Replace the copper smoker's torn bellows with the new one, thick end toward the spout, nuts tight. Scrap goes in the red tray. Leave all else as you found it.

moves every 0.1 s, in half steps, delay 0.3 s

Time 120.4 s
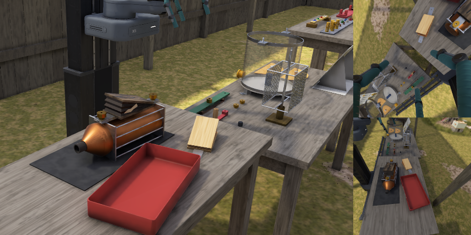C524 R520571618540591491437521425128e489485680

hold
B500497501
B500488504
B500476508
B500465512
B500455516
B499447519
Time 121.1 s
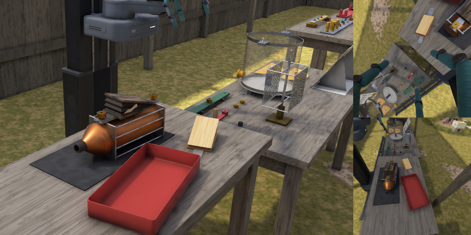C524 R519571616540591491438520424128e488485679

B498441520
B498437522
B497436522
B495437522
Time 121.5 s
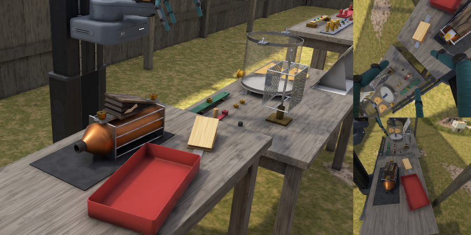C524 R511571603540591494442520421128e479485665

B494441521
B494446520
B494453517
B494461513
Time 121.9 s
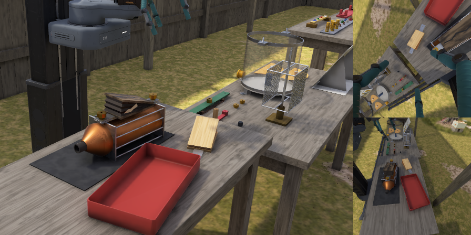C524 R501571584541591497447521418128e464485645

B496471510
B498483506
B498494502
hold
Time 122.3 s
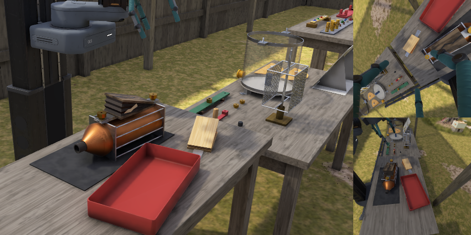C524 R493571572541591499451521415128e453485629

hold
hold
hold
hold
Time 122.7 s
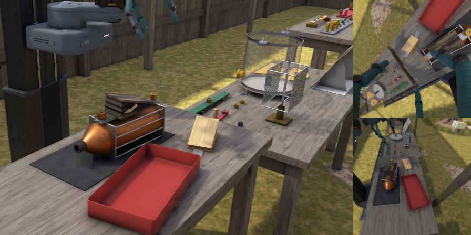C524 R492571571541591499452521415128e450485626

hold
hold
hold
R500506500497494505460
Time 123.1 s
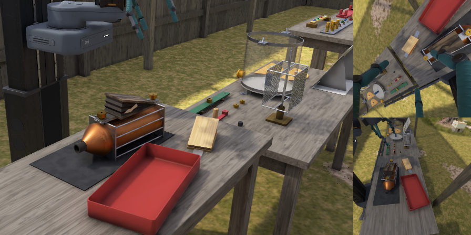C524 R492571571541591499452521415128e450485626

R502512501495486511460
R502522501491478518460
R502530501490470526500
R502538501490462531500
R504548502492458532460
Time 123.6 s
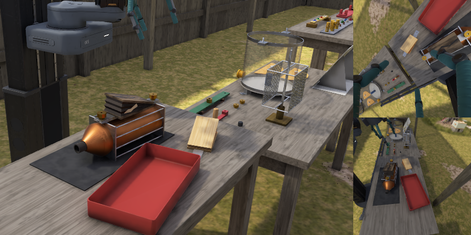C524 R492572571538593499455517412128e451485625

R504566500493456530460
R502582501494454526460
R500592500496458518460
R500594500498466510460
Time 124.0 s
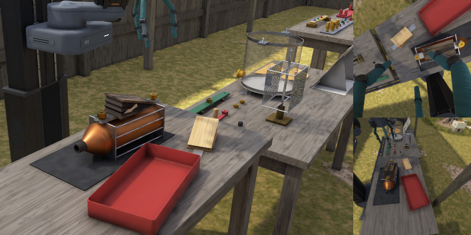C524 R492581571516599500479504402113e456486619

R499584502498474504460
R499568502499482502463
R497546501498490499500
R498528499499494497500
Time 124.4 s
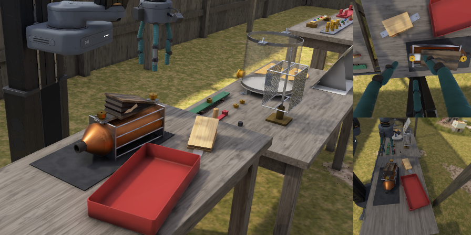C524 R493600570500600500511500401077e466491609

R498512499
hold
R500500500
hold
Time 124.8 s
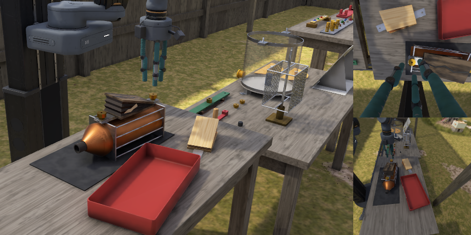C524 R493612571500600500521500402041e470495604

hold
hold
R500510500
R500524500
R502536501
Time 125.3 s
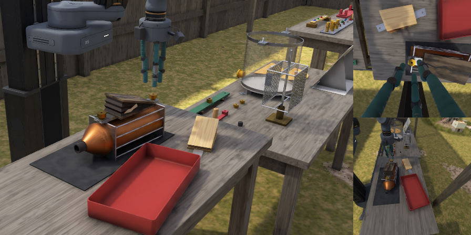C524 R493612571500600500521500402040e470495604

R502542501499500502500
R500540500
R500532500
R500522500
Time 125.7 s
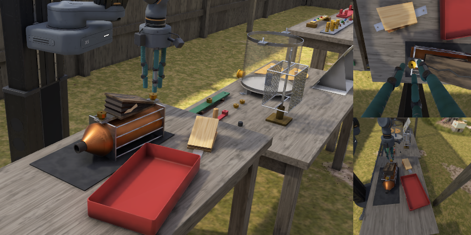C524 R493618571500600500521500402040e472497602

R500514500
R500508500
hold
hold
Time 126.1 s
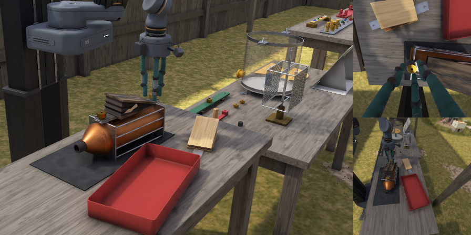C524 R493624571499600500521500402040e475501598

hold
R500500500500500500477
hold
hold
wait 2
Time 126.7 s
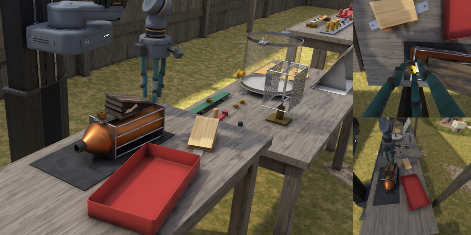C524 R493625571500600500521500402040e475502598

hold
hold
hold
R500500500500498500500
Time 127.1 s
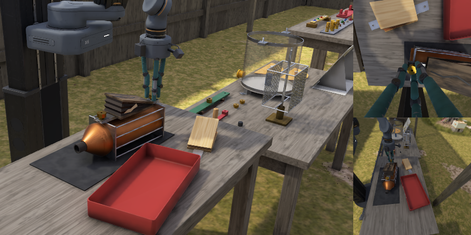C524 R493625571500600500522500402026e475502598

R500504500500496500500
R500506500500484500500
R500508500500468500500
R500508500500460500500
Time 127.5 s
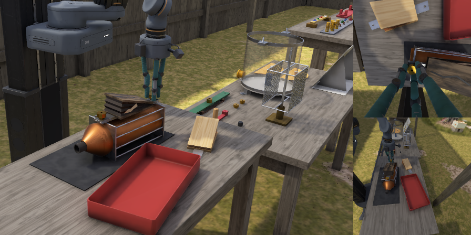C524 R493625571500600500522500402025e475502598

R498508499500460500500
R498508499500460500500
R498508499500462500500
R498508499500464500500
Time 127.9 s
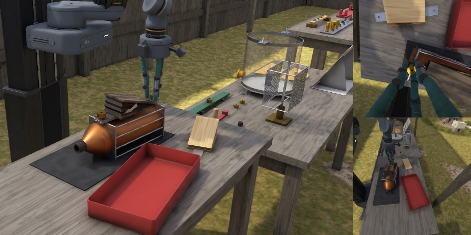C524 R493625571500600500544500410025e475502597

R498508499500464500500
R498506499500446500500
R498504499500416500500
R498502499500398500500
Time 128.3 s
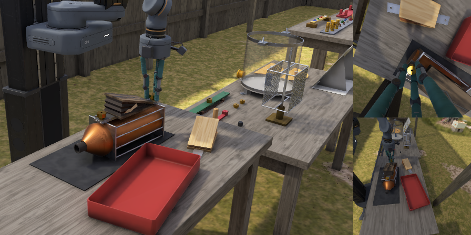C524 R493625571500600500567500426025e476501597

R498500499500392500500
R498498499500390500500
R498498499500390500500e499496497
R499498497500390500500
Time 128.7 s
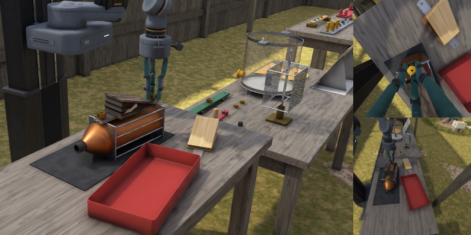C524 R493625571500600500598500481025e476500596

R499498497500390500500
R501498498500392500500
R501498498500392500500
R500498500500390500500
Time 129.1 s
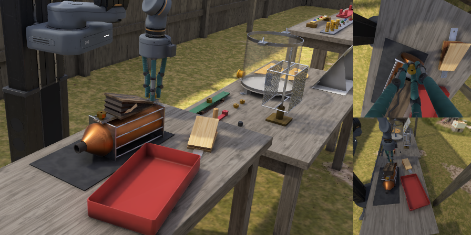C524 R493625571500600500580500560025e476500594

R498498499500392500500
R498498499500392500500
R500498500500392500500
R500498500500390500500
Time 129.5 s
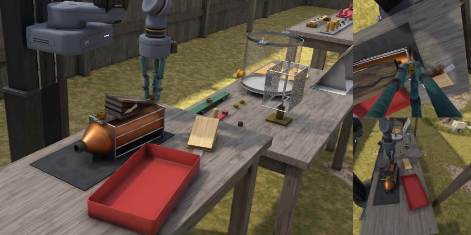C524 R493625571500600500509500600025e477499592

R500498500500390500500
R500498500500392500500
R498498499500392500500
R497498501500406500500
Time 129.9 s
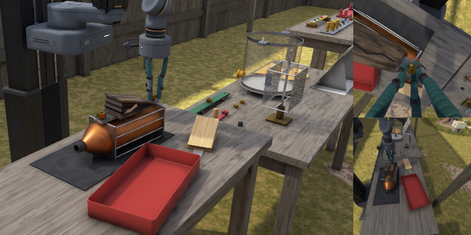C524 R493625571500600500432500573025e477497590

R499498502500432500500
R500498500500460500500
R500498500500484500500
hold
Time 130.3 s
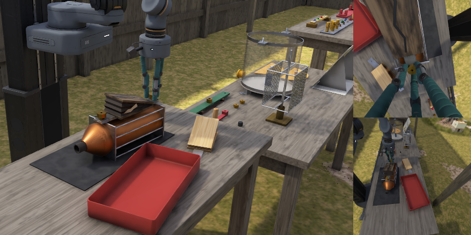C524 R493625571500600500400500509025e477497587

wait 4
R500496500
hold
hold
R499498502500500500510
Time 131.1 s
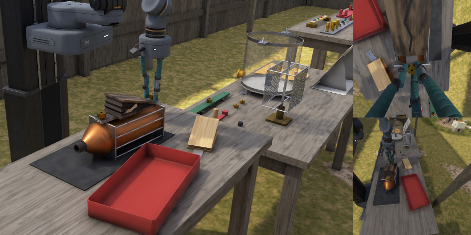C524 R493625571500600500400500497025e477497587

hold
hold
hold
R500500500500504500500
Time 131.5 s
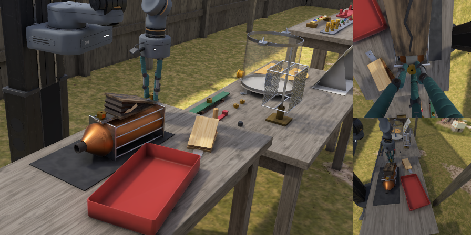C524 R493625571500600500400500497027e477496587

R500500500500530500500
R500500500500560500500
R500500500500586500500e499506515
R500500500500606500500
